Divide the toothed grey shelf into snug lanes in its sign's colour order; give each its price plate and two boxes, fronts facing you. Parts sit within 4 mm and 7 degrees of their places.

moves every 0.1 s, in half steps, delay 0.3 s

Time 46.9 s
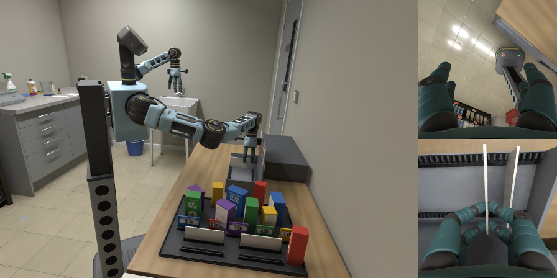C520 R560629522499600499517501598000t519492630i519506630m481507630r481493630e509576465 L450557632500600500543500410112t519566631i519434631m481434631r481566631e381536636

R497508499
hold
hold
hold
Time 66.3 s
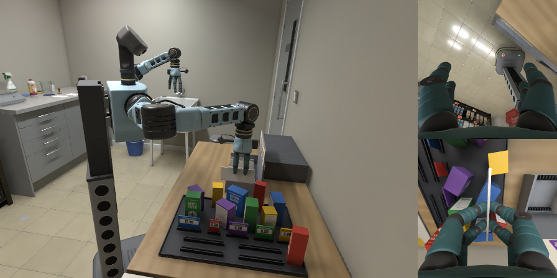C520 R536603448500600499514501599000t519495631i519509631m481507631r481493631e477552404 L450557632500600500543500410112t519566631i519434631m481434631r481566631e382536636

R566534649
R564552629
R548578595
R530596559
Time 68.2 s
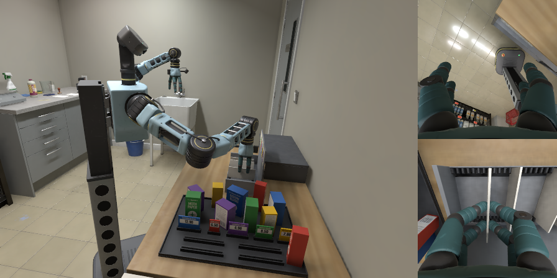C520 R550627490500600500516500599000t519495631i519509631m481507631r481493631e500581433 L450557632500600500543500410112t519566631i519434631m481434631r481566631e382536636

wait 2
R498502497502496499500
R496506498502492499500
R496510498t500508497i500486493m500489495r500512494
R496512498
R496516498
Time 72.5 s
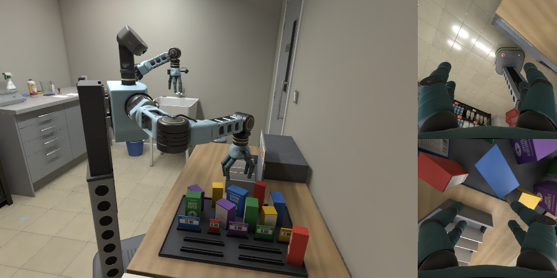C520 R536615454500600500410500457075t519454631i519545631m481545631r481455631e477553404 L450557632500600500543500410112t519566631i519434631m481434631r481566631e382536636

R469496423500368500500
R469496423500368500500
R469494423500370500500
R470496425500370500500
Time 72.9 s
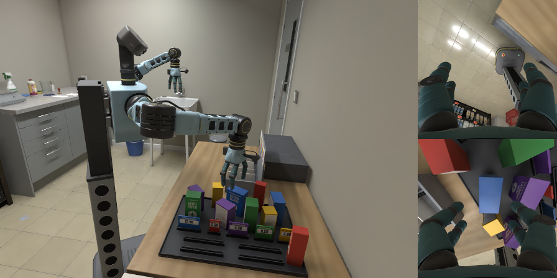C520 R532614442500600500461500408075t519454631i519545631m481545631r481455631e468543401 L450557632500600500543500410112t519566631i519434631m481434631r481566631e382536636

R469506428500374500500e455482494
R471520434500384500500e462490494
R478534450500414500500
R486542469500446500500
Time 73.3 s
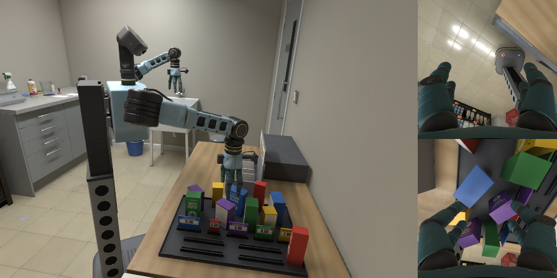C520 R527614430500600500530500405075t519454631i519545631m481545631r481455631e459537400 L450557632500600500543500410112t519566631i519434631m481434631r481566631e382536636

R494532485
hold
R497506499
hold
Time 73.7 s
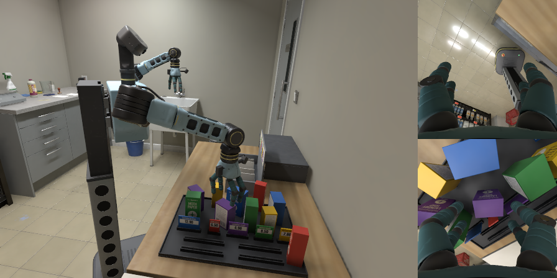C520 R524619423500600500569500428075t519454631i519545631m481545631r481455631e457537400 L450557632500600500543500410112t519566631i519434631m481434631r481566631e382536636

hold
hold
hold
hold
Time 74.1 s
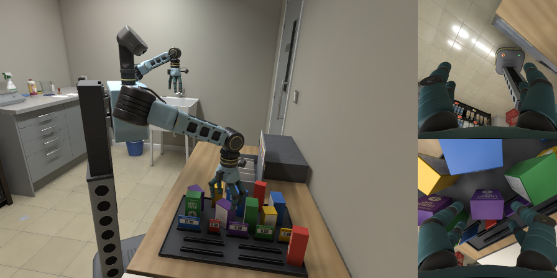C520 R524621422500600500571500430075t519454631i519545631m481545631r481455631e457537400 L450557632500600500543500410112t519566631i519434631m481434631r481566631e382536636

R499500503
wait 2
R497498499
R497498499
hold
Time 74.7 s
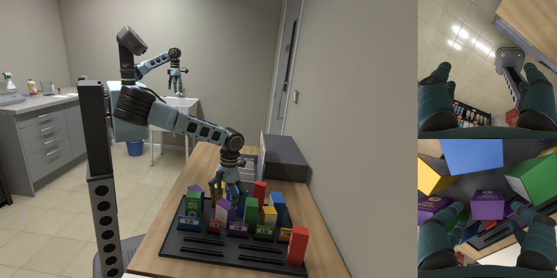C520 R524621423500600500571500430075t519454631i519545631m481545631r481455631e457537400 L450557632500600500543500410112t519566631i519434631m481434631r481566631e382536636

hold
R498512501
R498528501
R497540499
R499544498t500506500i500495500m500494500r500506500
R499532498t500502500i500498500m500498500r500502500
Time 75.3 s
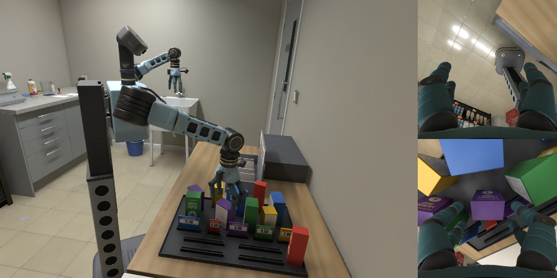C520 R524622423500600500571500430075t519454631i519545631m481545631r481455631e457537400 L450557632500600500543500410112t519566631i519434631m481434631r481566631e382536636

Rt500505500i500492500m500492500r500508500
R497506499t500505500i500496500m500495500r500505500
Ri500496500r500505500
Rt500505500i500496500m500495500r500505500
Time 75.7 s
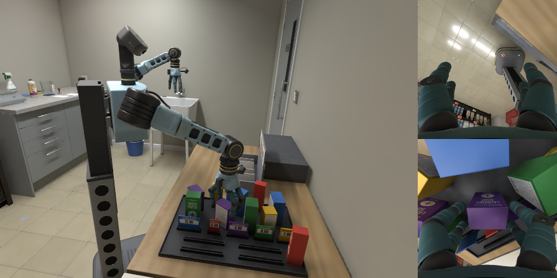C520 R524628423500600500571500430068t519458631i519542631m481542631r481458631e460539400 L450557632500600500543500410112t519566631i519434631m481434631r481566631e382536636

Rt500501500i500498500m500498500r500502500
Rt500504499i500493499m500493499r500507499
Rt500507499i500488498m500488498r500512498
Rt500509499i500486498m500486498r500514498
R498496501
R498482501
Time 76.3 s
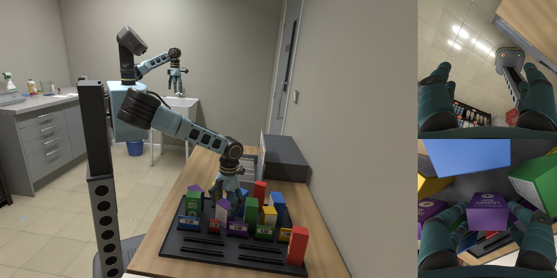C520 R524628423500600500571500430057t519463630i519537631m481537631r481463631e460539400 L450557632500600500543500410112t519566631i519434631m481434631r481566631e382536636

R498462501
R499428498
R498398501
R498376504500504500500
R500366507500514500500
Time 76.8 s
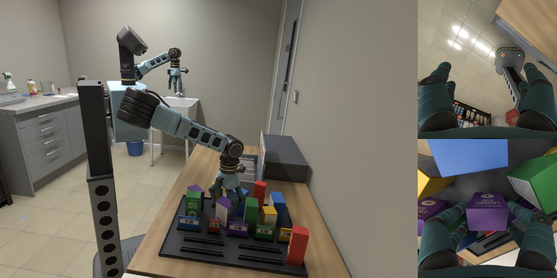C520 R525624423500600500571500430057t519464631i519537631m481537631r481463631e458537400 L450557632500600500543500410112t519566631i519434631m481434631r481566631e382536636

R504368519500536500500
R509382532501560502500e506496503
R516420546501588502500e525502504
R522458557501606502500e541512504
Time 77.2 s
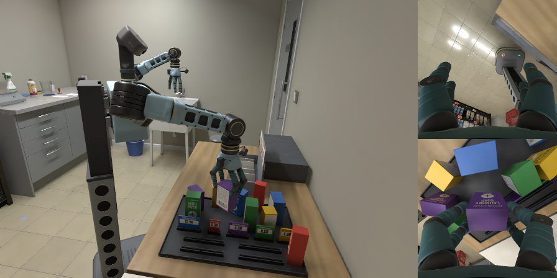C520 R525604423501600500566499425057t519464631i519537631m481537631r481463631e453533400 L450557632500600500543500410112t519566631i519434631m481434631r481566631e382536636

R522490561500618500500
R523504563500622500500
R521510564500624500500
R521512564500626500500
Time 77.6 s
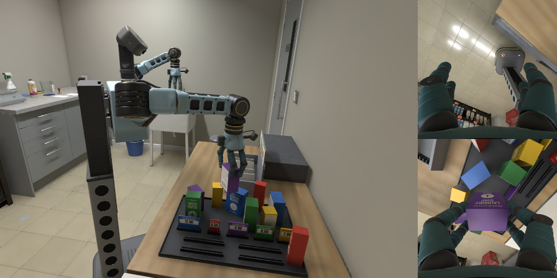C520 R528594432500600500520500402057t519464631i519537631m481537631r481463631e458534401 L450557632500600500543500410112t519566631i519434631m481434631r481566631e382536636

R522512566500626500500
R522512566500626500500
R524512565501626497500
R523514563501626497500
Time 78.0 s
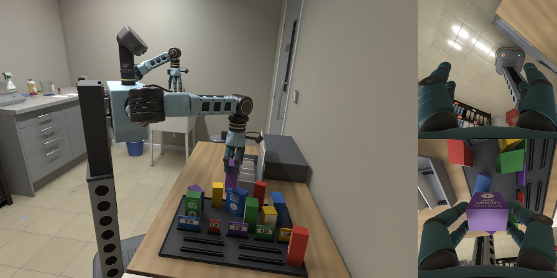C520 R532596442499600499454499411057t519464631i519537631m481537631r481463631e467538402 L450557632500600500543500410112t519566631i519434631m481434631r481566631e382536636

R523512563501626497500
R523512563500626500500e568616530
R525512562500626500500e570618545
R527512563500626500500e566606554
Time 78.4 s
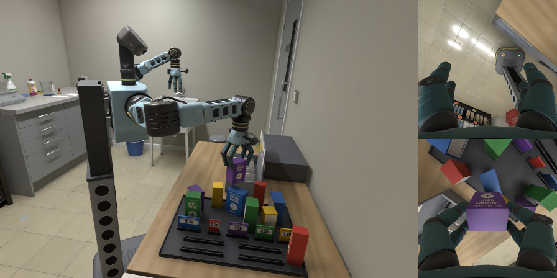C520 R536599452500600500408500460057t519464631i519537631m481537631r481463631e476549404 L450557632500600500543500410112t519566631i519434631m481434631r481566631e382536636

R527512563500626500500e561578557
R529512562500626500500e556550556
R531512561499624498500e549532552
R534512559499624498500e549516552
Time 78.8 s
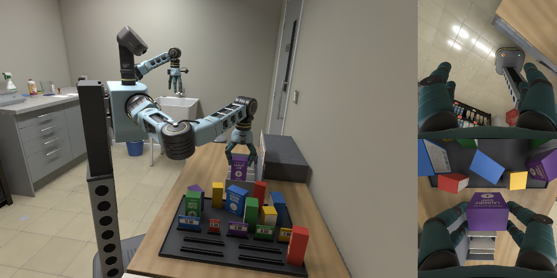C520 R540601462499600500404499528057t519464631i519537631m481537631r481463631e486566411 L450557632500600500543500410112t519566631i519434631m481434631r481566631e382536636

R536512558499624498500e543512549
R537512555500626500500e545504553
R537514552499622498500
R535518549499614498500
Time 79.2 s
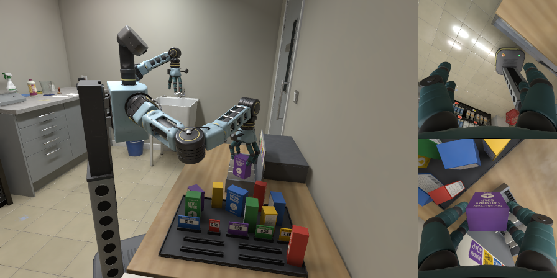C520 R546603471499600500443500582057t519464631i519537631m481537631r481463631e494570420 L450557632500600500543500410112t519566631i519434631m481434631r481566631e382536636

R527524538501588497500
R517526525502560499500
R507520512502532499500
hold
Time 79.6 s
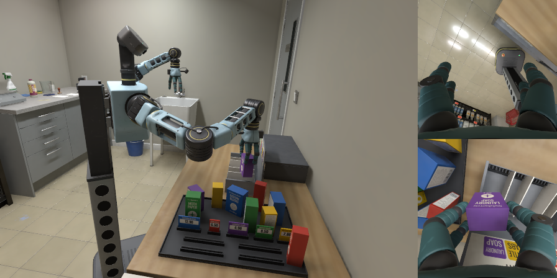C520 R552607479499600499502501600057t519464631i519537631m481537631r481463631e500572428 L450557632500600500543500410112t519566631i519434631m481434631r481566631e382536636

hold
hold
hold
R497504499
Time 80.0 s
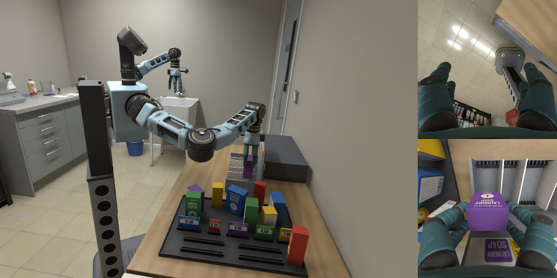C520 R553609481500600500516500599057t519464631i519537631m481537631r481463631e500573429 L450557632500600500543500410112t519566631i519434631m481434631r481566631e382536636

R497512499
R497524499
R497532499
R499544498
R499552498
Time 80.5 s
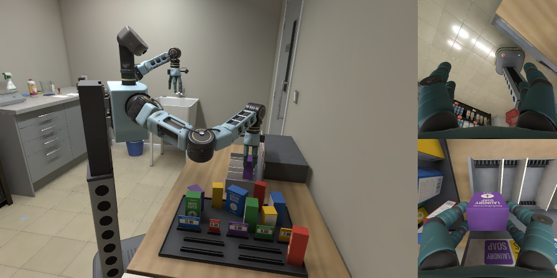C520 R553611481500600500516500599057t519464631i519537631m481537631r481463631e500574429 L450557632500600500543500410112t519566631i519434631m481434631r481566631e382536636

R497554499
R497548499
R497538499
R497528499
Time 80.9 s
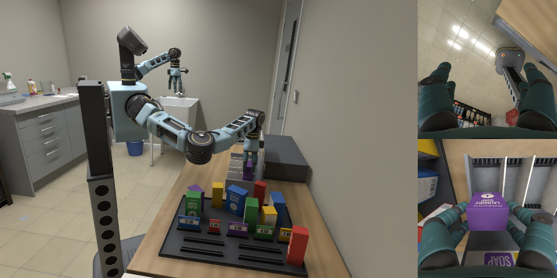C520 R553619481500600500516500599057t519464631i519537631m481537631r481463631e499576428 L450557632500600500543500410112t519566631i519434631m481434631r481566631e382536636

R497518499
hold
hold
hold
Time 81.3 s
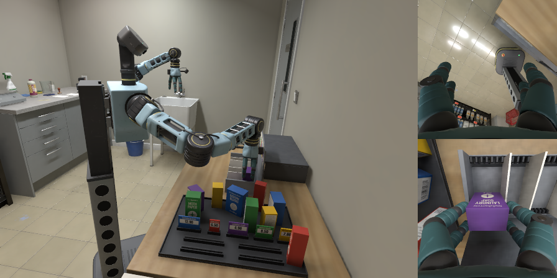C520 R553625481500600500516500599057t519464631i519537631m481537631r481463631e498578428 L450557632500600500543500410112t519566631i519434631m481434631r481566631e382536636

hold
Rt500506500i500491499m500490499r500510499
Rt500502500i500497500m500497500r500503500
Rt500499500i500501500m500501500r500499500
Rt500497500i500503500m500503500r500497500
Rt500495500i500504500m500504500r500495500
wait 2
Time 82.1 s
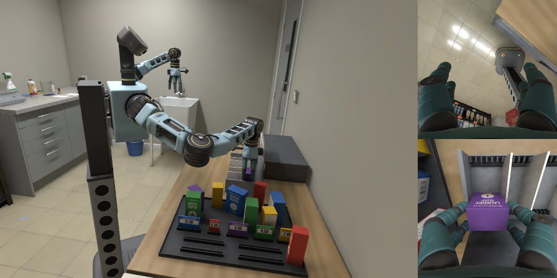C520 R553625481500600500516500599060t519463631i519539631m481538631r481462631e498578428 L450557632500600500543500410112t519566631i519434631m481434631r481566631e382536636

hold
R497496499
R497484499
R498464497
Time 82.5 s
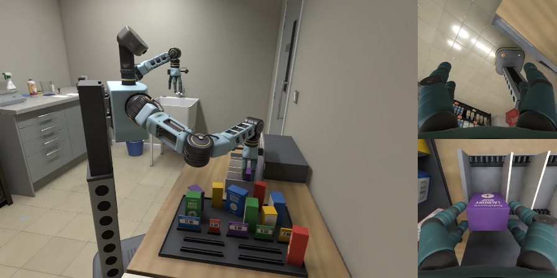C520 R553625481500600500516500599067t519458631i519542631m481541631r481458631e498578428 L450557632500600500543500410112t519566631i519434631m481434631r481566631e382536636

R493434488
R482412473
R460422440500498500500
R438450402t500507500i500494500m500494500r500506500
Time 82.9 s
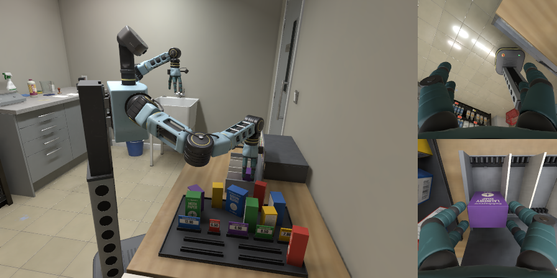C520 R553621481500600500516500599067t519458631i519542631m481542631r481458631e498576428 L450557632500600500543500410112t519566631i519434631m481434631r481566631e382536636

R420484371t500513500i500488500m500488500r500512500
R410506353t500513500i500488500m500488500r500512500
R405518349499498503500t500512500i500488500m500488500r500512500
R403522350t500512500i500488500m500488500r500512500e364340429
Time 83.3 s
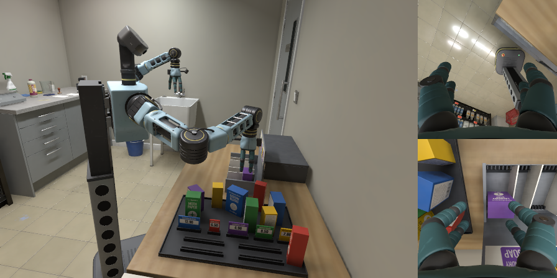C520 R546611468501600500515500599057t519464631i519538631m481537631r481462631e491568416 L450557632500600500543500410112t519566631i519434631m481434631r481566631e382536636

R403522350499498503500t500511500i500488500m500488500r500512500
R403522350t500510500i500488500m500488500r500512500
R402522349500498500500t500504500i500495500m500495500r500505500
R403524350t500503500i500495500m500495500r500505500
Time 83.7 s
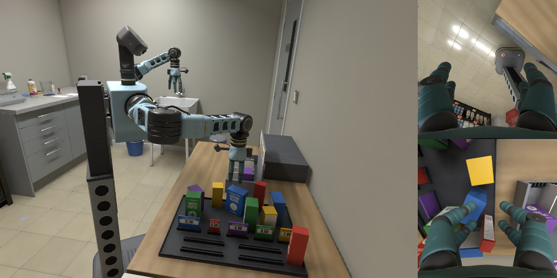C520 R531615445500600500513500599028t519479631i519524631m481523631r481476631e470545402 L450557632500600500543500410112t519566631i519434631m481434631r481566631e382536636

R411534360t500502500i500496499m500496499r500504499
R422544379t500506498i500491497m500491497r500509497
R445550414t500501499i500497499m500497499r500503499
R467548447t500499501i500501501m500501501r500499501e491506496
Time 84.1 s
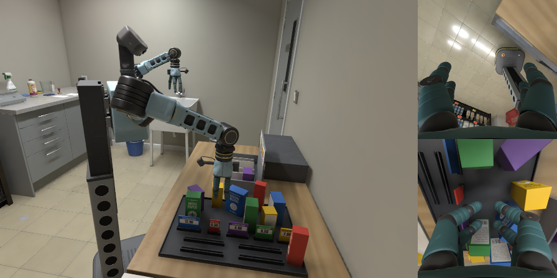C520 R517619421501600500512500599015t519485631i519516631m481516631r481484631e451529402 L450557632500600500543500410112t519566631i519434631m481434631r481566631e382536636

R484534477
R493520492
hold
hold
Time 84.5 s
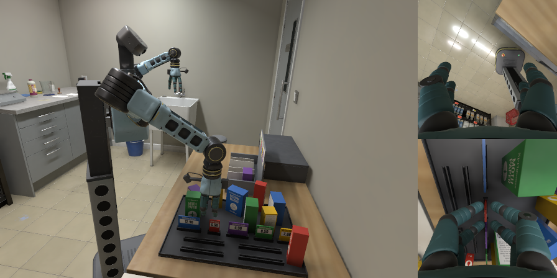C520 R510627410500600500512500599012t519485631i519514631m481514631r481486631e447528401 L450557632500600500543500410112t519566631i519434631m481434631r481566631e382536636

hold
hold
R499510498500498500500
R499522498
R497534499
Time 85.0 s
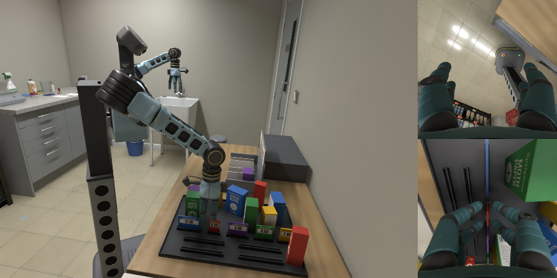C520 R510628410500600500513500599014t519485631i519515631m481515631r481485631e448529401 L450557632500600500543500410112t519566631i519434631m481434631r481566631e382536636

R498536501t500506500i500494500m500495500r500505500
R498528501
R498516501500500500500t500506500m500494500r500505500
R497506499t500506500i500494500m500494500r500505500
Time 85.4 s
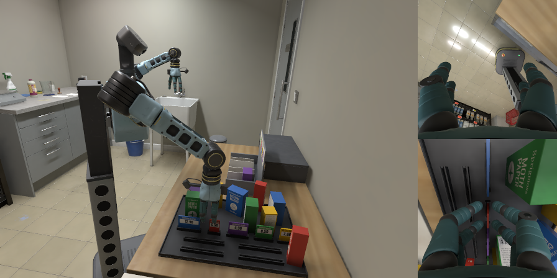C520 R510631410500600500512500599014t519485631i519515631m481515631r481485631e450530401 L450557632500600500543500410112t519566631i519434631m481434631r481566631e382536636

R497498499t500505500i500494500m500494500r500505500
R497484499r500505500
R497464499t500503498i500496498m500495498r500505498
R497432499i500496497m500495497r500505497
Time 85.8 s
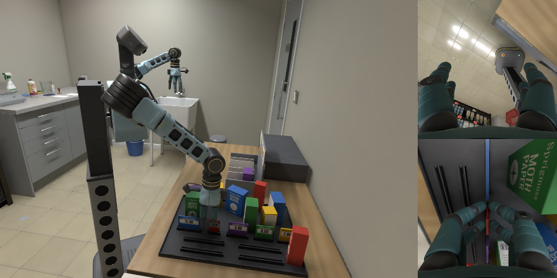C520 R510634410500600500512500599000t519493632i519508631m481509632r481490631e451531401 L450557632500600500543500410112t519566631i519434631m481434631r481566631e382536636

R498400501t500503498i500496497r500505497
R501380509500494500500m500495497e447472512
R503374521500482500500
R513388550501456502500
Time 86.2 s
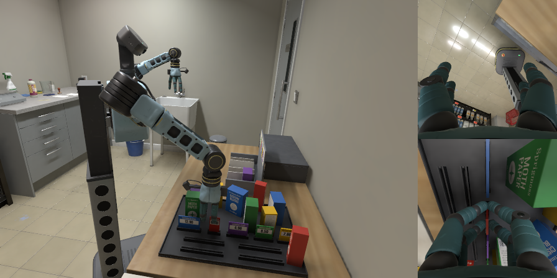C520 R510628410500600500512500599000t519494631i519507631m481508632r481491631e447528402 L450557632500600500543500410112t519566631i519434631m481434631r481566631e382536636

R523412579501430502500
R533448608501406502500
R538478628501390502500
R541498638502380499500e585552483
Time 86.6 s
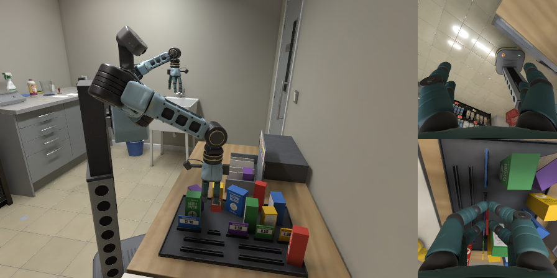C520 R511609414500600499499501600000t519494631i519507631m481508631r481491631e442525403 L450557632500600500543500410112t519566631i519434631m481434631r481566631e382536636

R542506640502376499500e599564486
R540508641502376499500e613582495
R540508641502376499500t500502499
R540508641502376499500
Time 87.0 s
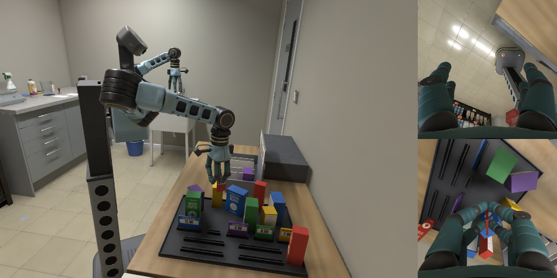C520 R517605434499600499444500583000t519494631i519507631m481508631r481491631e454531401 L450557632500600500543500410112t519566631i519434631m481434631r481566631e382536636

R542508640502378499500
R540510641503378501500
R541510643503378501500i500497498e625650587
R541510643503378498500e613632610
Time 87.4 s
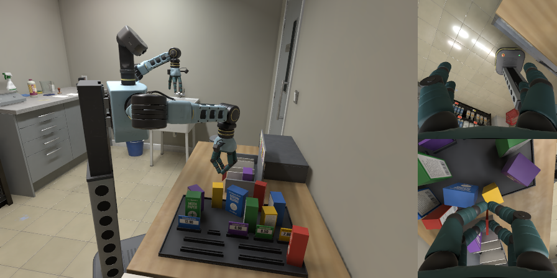C520 R524606456499600499404500528000t519494631i519507631m481508631r481491631e474549403 L450557632500600500543500410112t519566631i519434631m481434631r481566631e382536636

R540508644502376499500e603592621
R540508644502376499500e592550622
R540508644502376499500t500502499e583520623
R540508644501376497500e573498622
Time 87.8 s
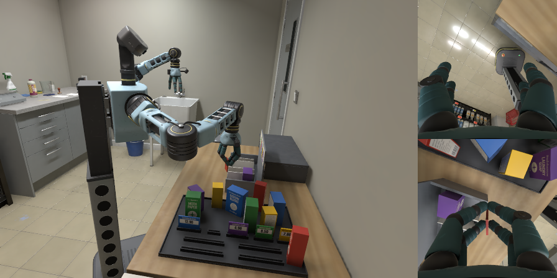C520 R531608478499600500407499462000t519494631i519507630m481508631r481491631e492571418 L450557632500600500543500410112t519566631i519434631m481434631r481566631e382536636

R541508643502376496500e564488625
R542508640502376496500e554482628
R541508638503378498500
R538512628503386498500
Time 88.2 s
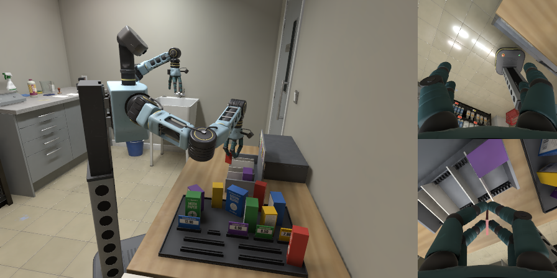C520 R538610501499600499452499413000t519494631i519507630m481508631r481491631e505573438 L450557632500600500543500410112t519566631i519434631m481434631r481566631e382536636

R533516613503398498500
R525522583501424497500
R517524553502450496500
R510520524
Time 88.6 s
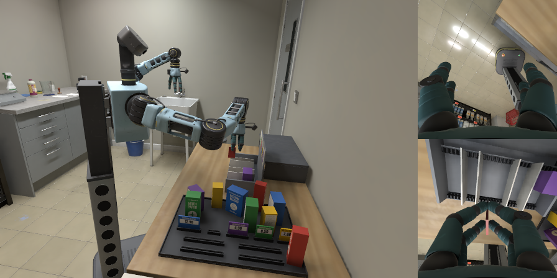C520 R544611523499600499515500401000t519494631i519507630m481508631r481491631e511571458 L450557632500600500543500410112t519566631i519434631m481434631r481566631e382536636

hold
hold
hold
R499500498500500500500
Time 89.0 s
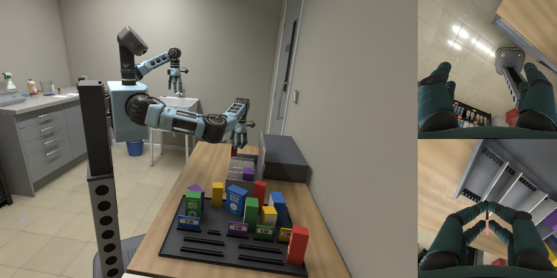C520 R547615532500600500542500409000t519494631i519507630m481508631r481491631e511570465 L450557632500600500543500410112t519566631i519434631m481434631r481566631e381537636

R499500498
hold
hold
R500510496
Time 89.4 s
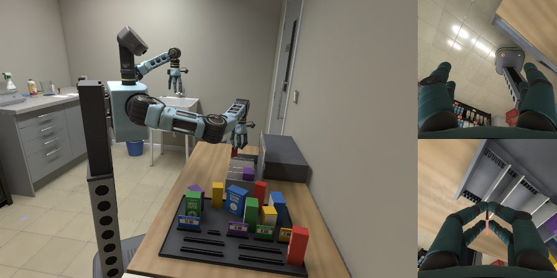C520 R547615532500600500542500409000t519494631i519507630m481508631r481491631e511570465 L450557632500600500543500410112t519566631i519434631m481434631r481566631e382537636

R501522495501498497500
R500536496499492498500
R496544498499478498500
R489538502500448500500
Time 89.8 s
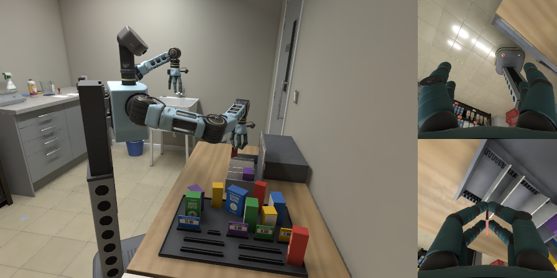C520 R547616532500600500543500410000t519494631i519507630m481508631r481491631e511571465 L450557632500600500543500410112t519566631i519434631m481434631r481566631e382537636

R484528505502416499500
R478520506502390499500
R475518508500380500500
R476518507500390500500
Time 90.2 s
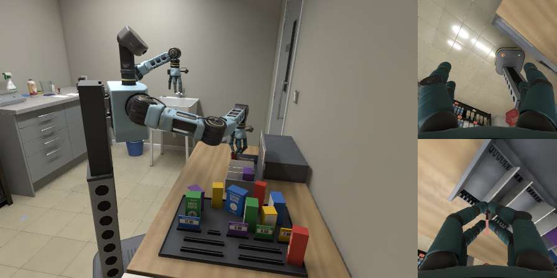C520 R546623533501600500562499421000t519494631i519507630m481508631r481491631e510573465 L450557632500600500543500410112t519566631i519434631m481434631r481566631e382537636

R481518507501408502500
R486522504501440502500
R491528501
R495532499500488500500
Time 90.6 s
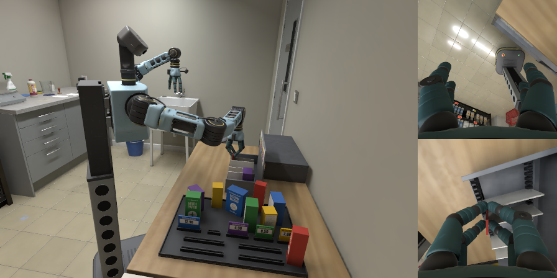C520 R543626534501600500596499470000t519494631i519507630m481508631r481491631e510573464 L450557632500600500543500410112t519566631i519434631m481434631r481566631e382537636

R496532498
R496528498
R499524498
R499516498
